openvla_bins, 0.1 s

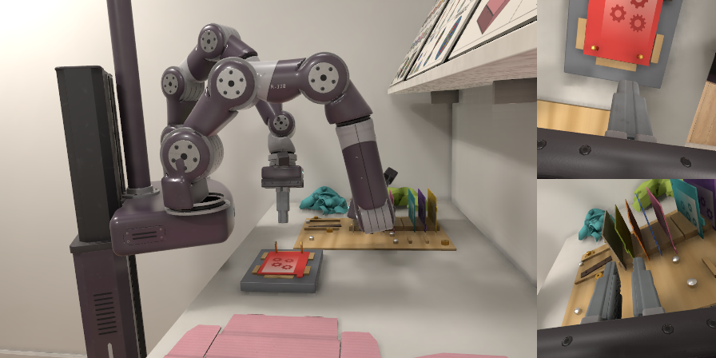R 243 75 1030, 18 3 98, 95 25 -18, 17. L 35 93 1013, 1 100 -9, -98 3 20, 0. Base. Camera 356, -6 -98 -16

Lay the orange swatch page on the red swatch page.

135 127 144 126 129 113 46 128 128 128 128 128 128 0 128 128 128
